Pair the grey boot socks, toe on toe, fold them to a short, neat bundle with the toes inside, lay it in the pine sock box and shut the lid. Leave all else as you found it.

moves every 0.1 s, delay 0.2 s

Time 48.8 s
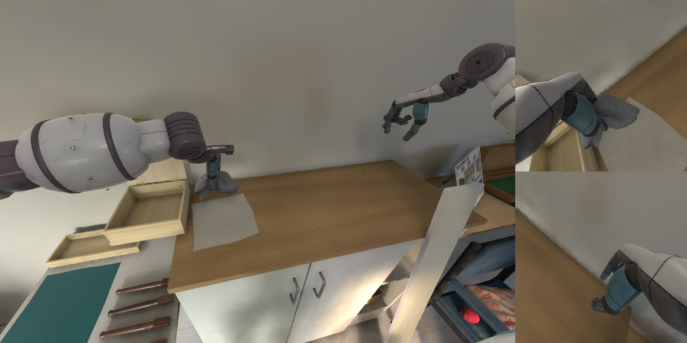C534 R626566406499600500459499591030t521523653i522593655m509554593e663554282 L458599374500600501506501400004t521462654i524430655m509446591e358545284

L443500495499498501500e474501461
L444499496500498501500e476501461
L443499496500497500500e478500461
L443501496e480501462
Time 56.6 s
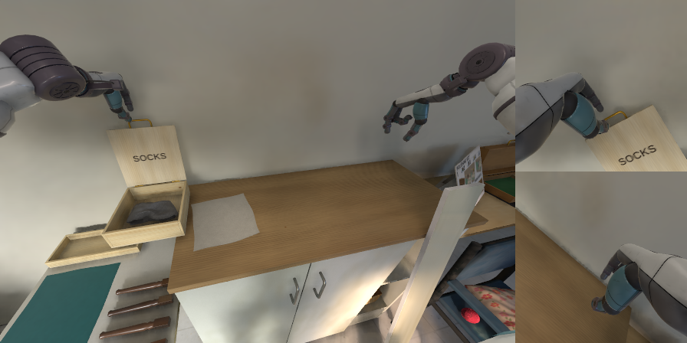C534 R626566406500600500459500591030t521523653i522593655m509554593e663554281 L396546397489588547521548415011t521464653i523420655m508446593e342537256

hold
L502507508
L502514515500501500500
L502518518
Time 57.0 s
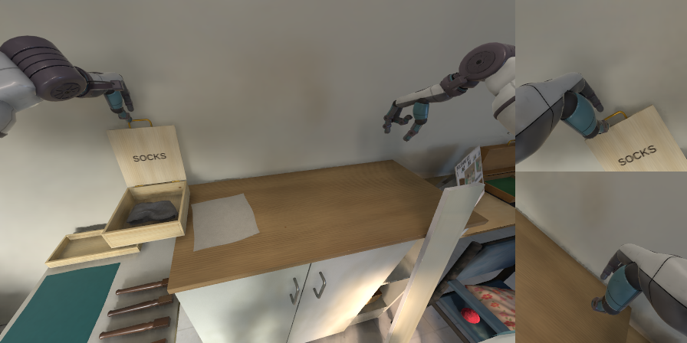C534 R626566406500600500459499591030t521523653i522593655m509554593e663554282 L396546398489588547521548415011t521464653i523420655m508446593e342537258

L500516515
L499514511
L498512506
L499507502
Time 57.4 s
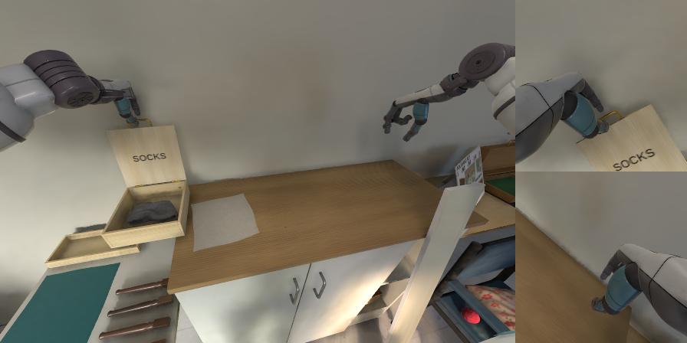C534 R626566406500600500459500591030t521523653i522593655m509554593e663554281 L397553404490588546520548414011t521464653i523420655m508446593e344540261

hold
hold
Lt500497500i500500501
L500500501t500494500i500503501
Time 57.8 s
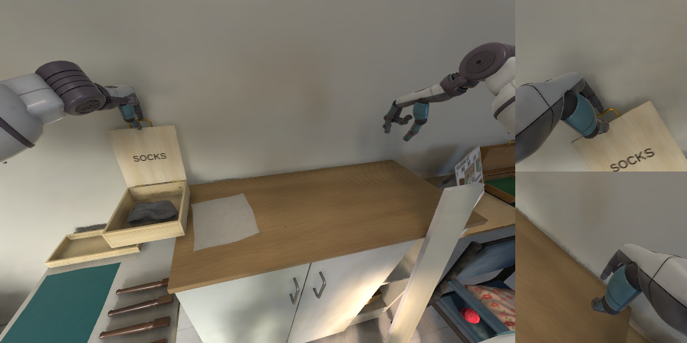C534 R626566406500600500459499591030t521523653i522593655m509554593e663554282 L396556406490588547520548415011t521464653i523420654m508446593e344541262

Lt500494500i500504500
Lt500494500i501507500
Lt500495500i501507500
Lt500495500
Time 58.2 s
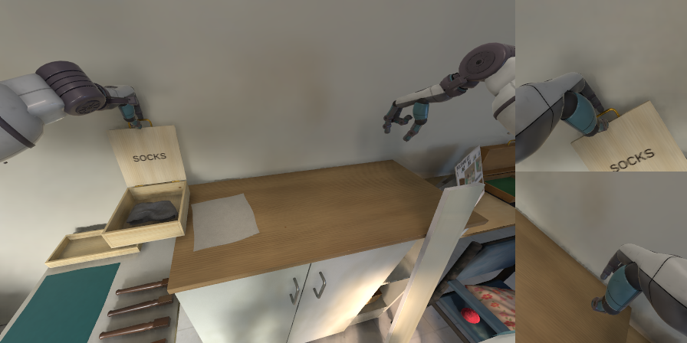C534 R626566406500600500459500591030t521523653i522593655m509554593e663554282 L396556406490588547520548415004t522459654i524423655m508446593e344541262

Lt500495500i501507500
Lt500495500i501506500
Lt500495500i501506500
Lt500496499i500505498
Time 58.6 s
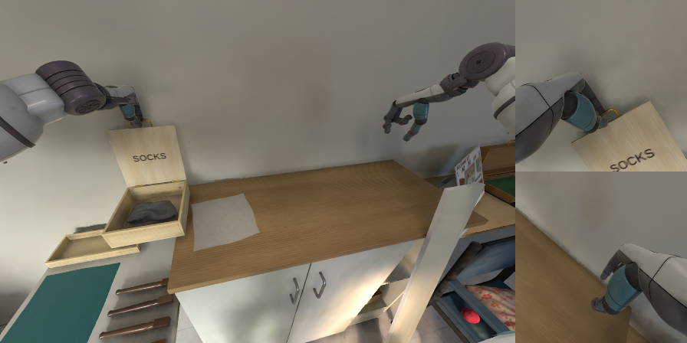C534 R626566406500600500459499591030t521523653i522593655m509554593e663554282 L396556406490588547520548415000t522453654i525430656m508446593e344541262

Lt500492497i501510496m500500496
Lt501488495i502511495
Lt502486494m500500496
Li501507496m500500496
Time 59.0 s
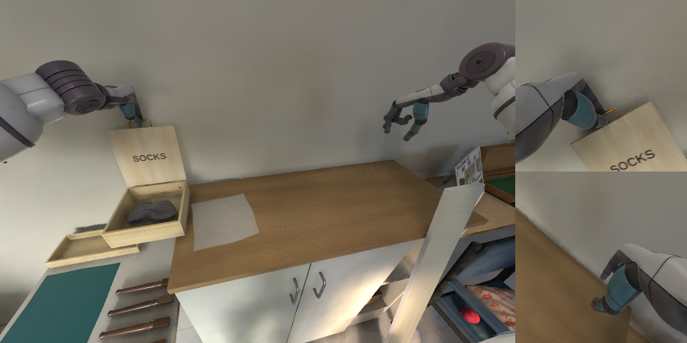C534 R626566406500600500459499591030t521523653i522593655m509554593e663554282 L396555406490588547520548415000t521454654i525435655m508445591e344541262

Lt501488496i501508497m500500496
L500497499t501490497m500500496
L500496499m500500496
L500496499
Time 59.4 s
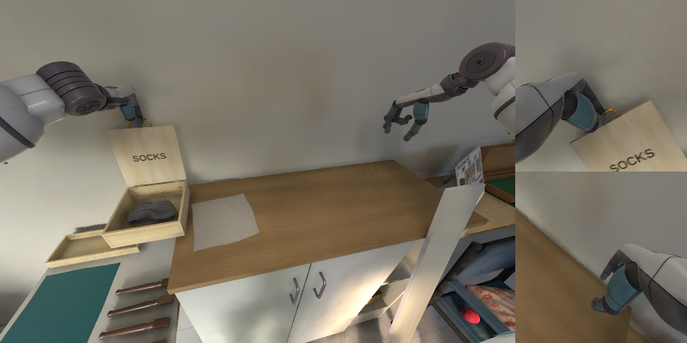C534 R626566406500600500459499591030t521523653i522593655m509554593e663554281 L396556406490588547520548415000t522450652i525435654m508445586e344541262

Lm500500496
hold
hold
L504497485498501500500m500499498e496494491
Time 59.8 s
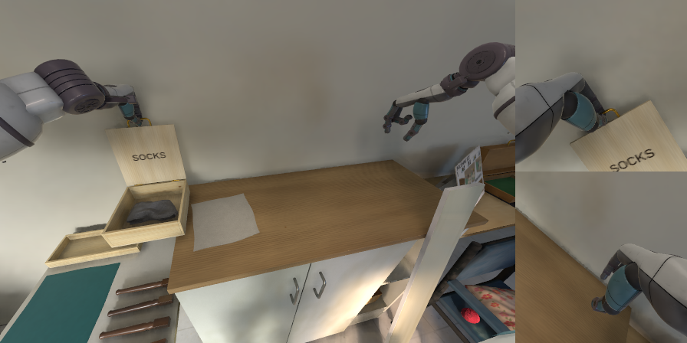C534 R626566406500600500459499591030t521523653i522593655m509554593e663554282 L396555406490588547520548415000t522451653i525435654m508445581e344541262

L507495468496501500500e492491482
L510495455494501500500e490492476
L511498449493502499500e490495474
L512503448492502499500e490496473
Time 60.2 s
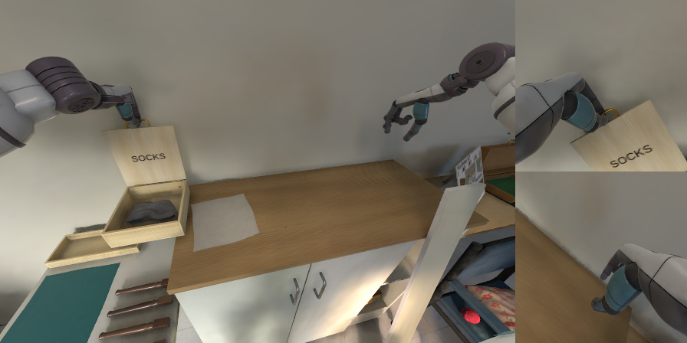C534 R626566406499600500459499591030t521523653i522593655m509554593e663554281 L399554395490590543519544412000t522451653i525435654m508444579e341539255

L511510450492502499500e490498474
L511516452492502499500e491501474
L511520452491502499500e492503475
L511521454492502498500e493502475
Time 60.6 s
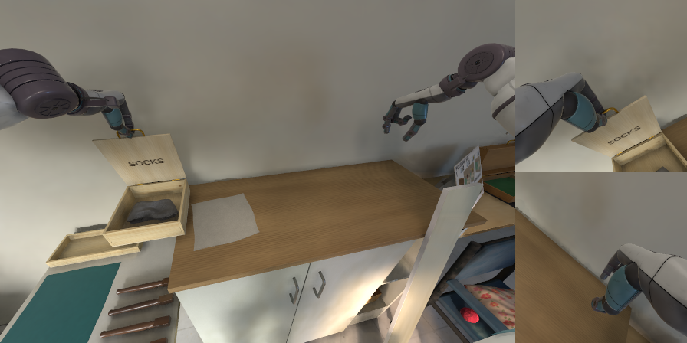C534 R626566406499600500459499591030t521523653i522593655m509554593e663554282 L403557376492593536517537409000t522450652i525435654m508444578e337539244

L510528455491501498500
L509533459491501499500i501509496
L509537463491502499500i502510496
L508543468491502498500t501488496
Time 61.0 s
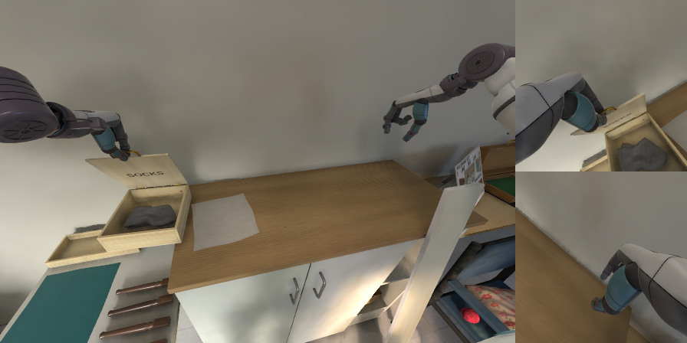C534 R626566406499600500459499591030t521523653i522593655m509554593e663554282 L407567357494596526516527405000t522451653i525434655m508444578e334541234

L507547472491502498500
L505549476491502498500i501510497e498509487
L505548480491502498500e499507491
L503544485491502499500
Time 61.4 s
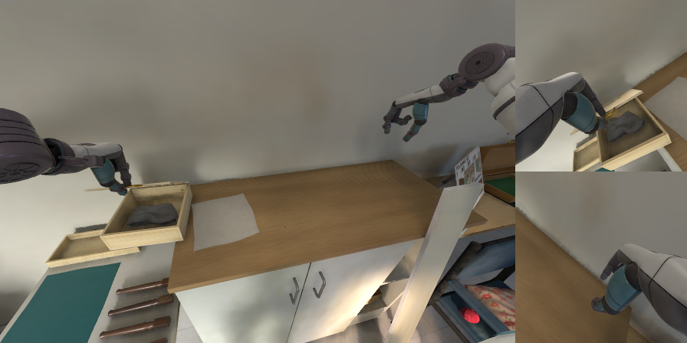C534 R626566406499600500459499591030t521523653i522593655m509554593e663554282 L411584343496598517514518403002t522460655i525431656m508444578e332545226

L502538490493502499500t501486496i502511496
L502531494495501499500i502512495
L502526496496501499500
L501522497496501499500t501486496
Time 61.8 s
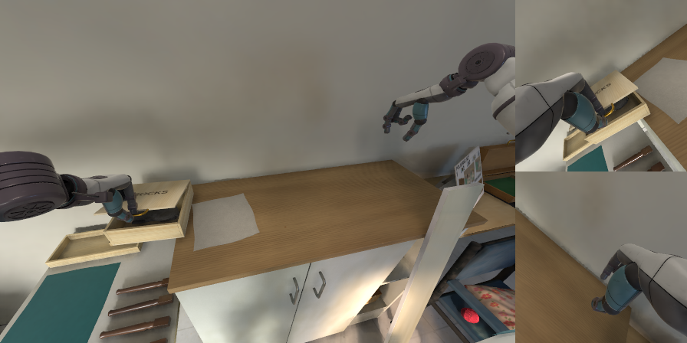C534 R626566406500600500459500591030t521523653i522593655m509554593e663554282 L412603336499600507512507401000t521455654i525434655m508444578e332549224

L501519497
L501516498498500500500
L501516499498501500500
L500516499498501500500
